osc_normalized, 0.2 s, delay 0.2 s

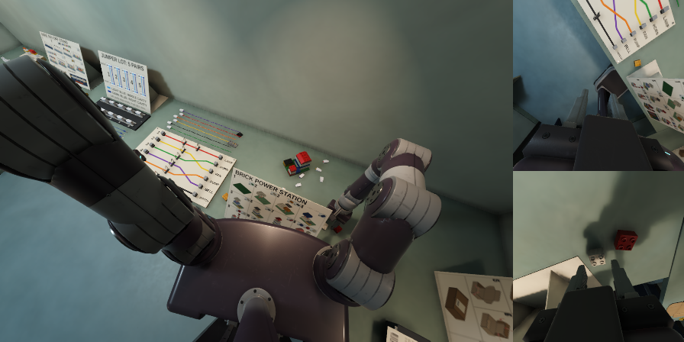R 294 -267 57, -27 15 -95, -46 -89 0, 46. L 193 424 401, 0 0 -100, 50 -87 0, 38. Base. Head 12 60. Camera 7 14 926, 49 10 -87, 21 -98 0

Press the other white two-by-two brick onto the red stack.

[0.002, 0.002, -0.079, 0.000, 0.000, 0.000, 0.01, 0.000, 0.000, 0.000, 0.000, 0.000, 0.000, 0.18, 0.000, 0.000, 0.000, 0.000, 0.000]
